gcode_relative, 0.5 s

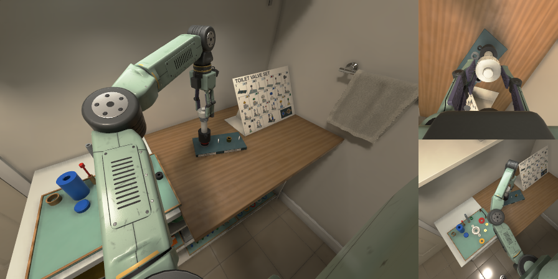R 737 -330 1017, -1 0 -100, 94 33 -1, 49. Base. Camera 228 -45 1343, 65 -40 -64, -52 -85 0

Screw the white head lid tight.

G91 G1 X-0.3 Y-0.5 Z-0.1 A0.0 B0.1 C-52.3 S45.4
